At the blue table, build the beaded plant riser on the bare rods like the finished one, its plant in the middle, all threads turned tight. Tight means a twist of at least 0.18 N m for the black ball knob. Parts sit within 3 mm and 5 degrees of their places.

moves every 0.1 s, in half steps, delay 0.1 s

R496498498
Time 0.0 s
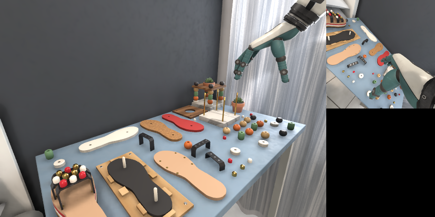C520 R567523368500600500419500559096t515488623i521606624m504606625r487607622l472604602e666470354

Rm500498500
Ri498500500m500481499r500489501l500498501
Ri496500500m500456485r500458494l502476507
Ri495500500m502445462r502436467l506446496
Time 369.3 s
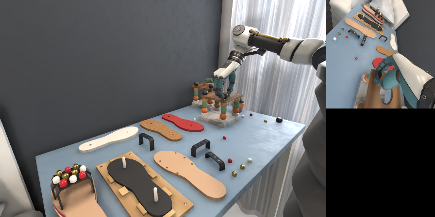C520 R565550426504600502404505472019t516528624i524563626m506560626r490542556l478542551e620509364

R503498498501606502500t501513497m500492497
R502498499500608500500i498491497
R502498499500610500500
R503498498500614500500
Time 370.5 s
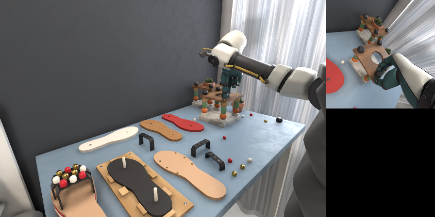C520 R566550426498600496553505585018t516528625i524563625m507560626r490542556l478542551e594524341

R501498494502592499500
R502498496502546499500
hold
hold
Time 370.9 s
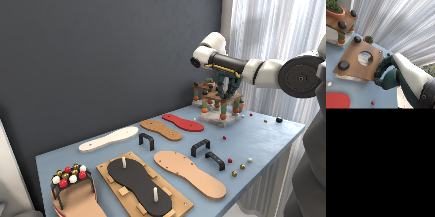C520 R566550425497600498592504539018t515527625i524562625m507559626r490542556l478542551e583518347

R503498498500496500500t501511497i499495499m499495498
R502498499500486500500t500504499i500498499m500498499
R502498499500448500500t500499500i500501500m500501500
R500498497502406499500t500497500i500503500m500504500
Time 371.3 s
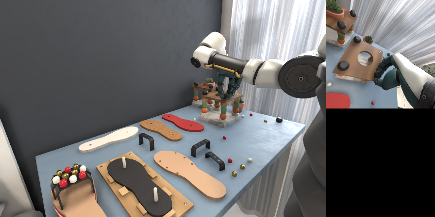C520 R566550425497600498591504542019t516526625i524562625m506559626r490542556l478542551e583518347

R500496497503382498500t500495500i500505500m500506500
R499494498504376499500t499496500i500506500m500510500r500500503l500499502
R496494498506376501500t499500499i500504500m500507499r500499504l500498505
R496494498506378501500t499503499i500501500m500504499r500498507l500499504
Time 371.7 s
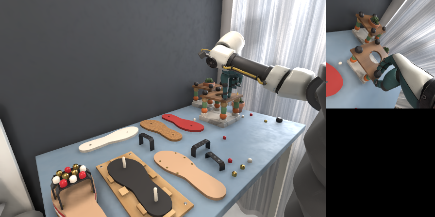C520 R567551425500600497539503592029t516522625i524567625m507565626r490542557l478541552e598526339

R496494498504382502500r500499504
R496494498502384503500t500502500r500501503l500500502
R496494498502388503500r500500502
R498494497502390503500m500499500r500500502
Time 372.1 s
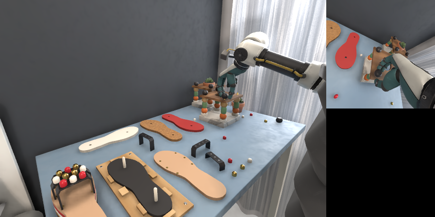C520 R566551426501600499459501591029t515525624i524569625m507569625r490541563l478540556e621524342

R496492498500394503500l501500502
R496492498500398503500r500500502
R496492498500396503500i499498500
R496494498500396503500r500499501l500499501
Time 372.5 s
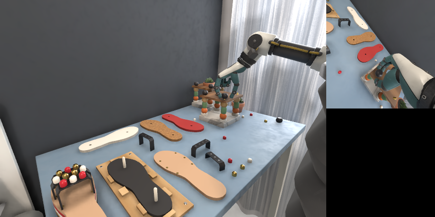C520 R566550426501600500408501539029t515525624i524569625m507569625r490541565l479540558e634514354

R496492498500396503500
R496492498498396501500
R496494498500392500500
R496492498501414502500i500501500
